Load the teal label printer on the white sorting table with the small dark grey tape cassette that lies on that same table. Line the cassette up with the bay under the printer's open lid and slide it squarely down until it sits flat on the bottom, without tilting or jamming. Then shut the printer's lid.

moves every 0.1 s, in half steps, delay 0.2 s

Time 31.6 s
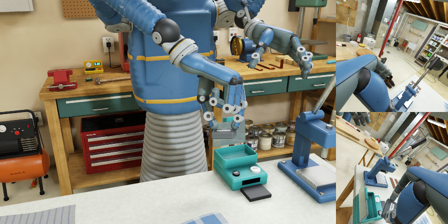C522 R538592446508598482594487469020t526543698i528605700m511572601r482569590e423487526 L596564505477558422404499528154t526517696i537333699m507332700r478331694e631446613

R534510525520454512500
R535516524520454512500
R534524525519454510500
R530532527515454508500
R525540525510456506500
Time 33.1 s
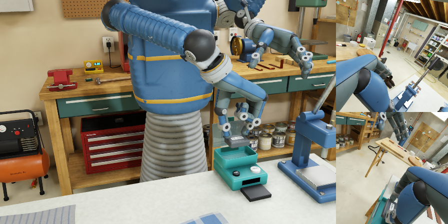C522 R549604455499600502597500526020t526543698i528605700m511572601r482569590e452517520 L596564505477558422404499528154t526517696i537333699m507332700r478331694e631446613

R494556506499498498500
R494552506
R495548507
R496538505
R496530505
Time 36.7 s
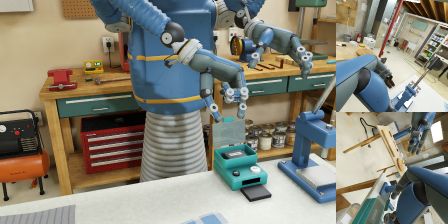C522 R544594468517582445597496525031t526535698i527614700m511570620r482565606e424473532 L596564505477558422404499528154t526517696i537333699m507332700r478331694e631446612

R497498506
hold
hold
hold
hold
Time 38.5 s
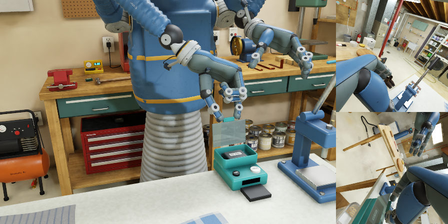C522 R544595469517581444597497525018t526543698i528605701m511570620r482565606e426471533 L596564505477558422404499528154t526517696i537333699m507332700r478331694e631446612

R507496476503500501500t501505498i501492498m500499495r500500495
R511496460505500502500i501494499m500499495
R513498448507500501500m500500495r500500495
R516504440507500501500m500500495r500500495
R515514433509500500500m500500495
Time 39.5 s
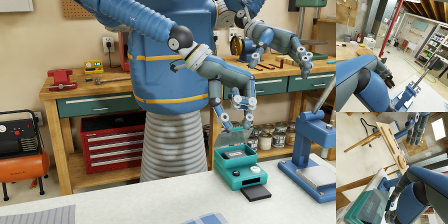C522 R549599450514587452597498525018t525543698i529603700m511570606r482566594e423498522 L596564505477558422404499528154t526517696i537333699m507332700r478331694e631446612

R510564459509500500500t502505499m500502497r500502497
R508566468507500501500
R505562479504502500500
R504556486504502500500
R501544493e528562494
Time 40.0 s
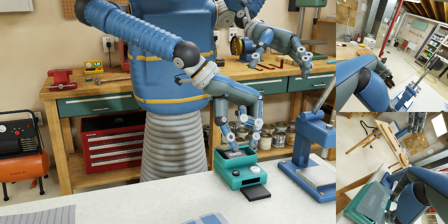C522 R552611442513590458597497525019t525543698i528604700m511572602r482568590e430515519 L596564505477558422404499528154t526517696i537333699m507332700r478331694e631446612

R499532498e520550496
R498520501500500500500e519542497
R499508503
hold
hold
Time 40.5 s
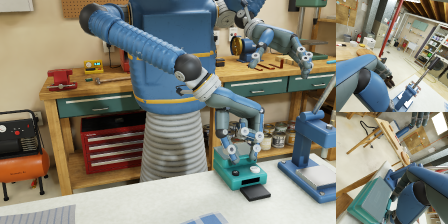C522 R552618441513591460597497524019t525543698i528603699m511572601r482568590e432521518 L596564505477558422404499528154t526517696i537333699m507332700r478331694e631446613

hold
R497498504
hold
R497496504
hold
Rt502505499i500495499r500501500
Rt501502500i500498500
Rt500499500i500501500r500499500
Rt500498500i500502500r500499500
Rt500497500i500503500
hold
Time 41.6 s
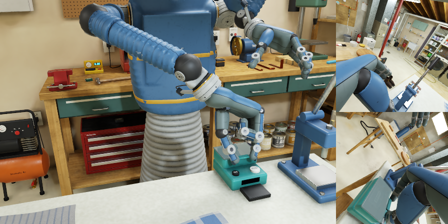C522 R552618441513591460597497525021t525541698i528605700m511572601r482568590e432521518 L596564505477558422404499528154t526517696i537333699m507332700r478331694e631447613

Ri499503500m500500502r500500502
Rt501500500m500499509r500498508
Rt501499500i499503500m500497512r500498508
R497486504t501491500i499511500m500499511r500499509
R497472506t501484500i499517500m500502506r500499508
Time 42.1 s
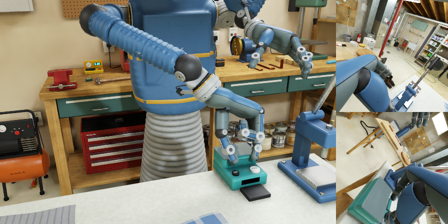C522 R552618441513591460597497525024t526540698i527609700m511570609r482566597e432521518 L596564505477558422404499528154t526517696i537333699m507332700r478331694e631446613

R494446510m500500504r500499507
R490420515m500500504
R481396528500500496500m500499504r500499502
R471380543499498494500
R459376560499498489500
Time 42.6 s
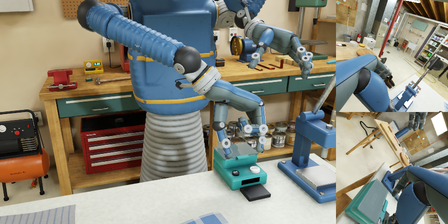C522 R551608442513590459597497524048t527524698i526626700m511570618r482565606e429514519 L596564505477558422404499528154t526517696i537333699m507332700r478331694e631447613

R449378575498496488500
R446388581499496485500e394454527
R444400582499494485500e395468528
R452418571500494487500e411486524
R460434557502496490500e431498519
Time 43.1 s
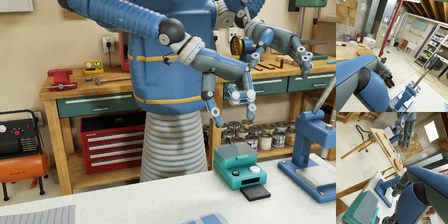C522 R543587455522588457596489526049t527524698i526626700m511570619r482564606e409499524 L596564505476558422404498528154t526517696i537333699m507332700r478331694e631447613

R475456538e460506510
R487476523504498498500e483512502
hold
hold
R497496504
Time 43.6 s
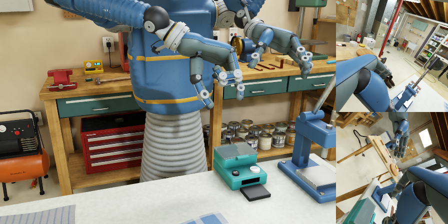C522 R539578462526586457595485528049t527524698i526626700m511570619r482564606e399496528 L596564505477558422404499528154t526517696i537333699m507332700r478331694e631447613

hold
hold
hold
hold
R498496501
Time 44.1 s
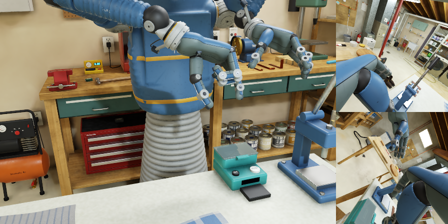C522 R538578462526587458595485528049t527524698i526626700m511570619r482564606e399497528 L596564505477558422404499528154t526517696i537333699m507332700r478331694e631447613

hold
hold
R499496503
hold
hold
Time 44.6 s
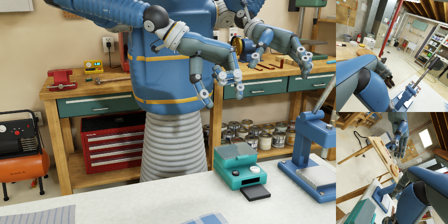C522 R538578462526587458595485528049t527524698i526626700m511570619r482564606e399497528 L596564505477558422404499528154t526517696i537333699m507332700r478331694e631447613

hold
hold
hold
hold
hold
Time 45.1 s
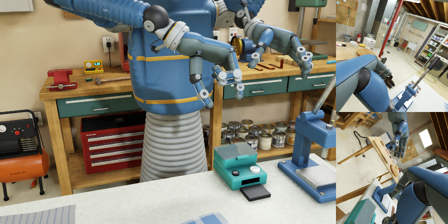C522 R538578462526587458595485528049t527524698i526626700m511570619r482564606e399497528 L596564505477558422404499528154t526517696i537333699m507332700r478331694e631447613

done
